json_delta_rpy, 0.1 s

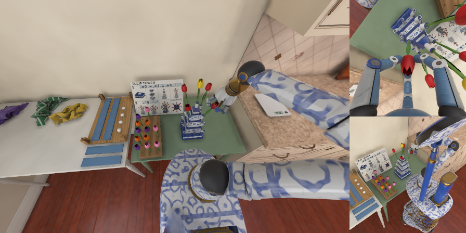R 387 -91 399, 28 11 -95, 89 33 30, 29, tips 0 -22 146, 20 11 146, -19 11 146. Base. Camera 11 146 866, 57 -4 -82, -7 -100 0

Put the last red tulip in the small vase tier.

{"arm": {"position": {"x": -0.1, "y": -0.1, "z": -1.8}, "grip": 0.10}}
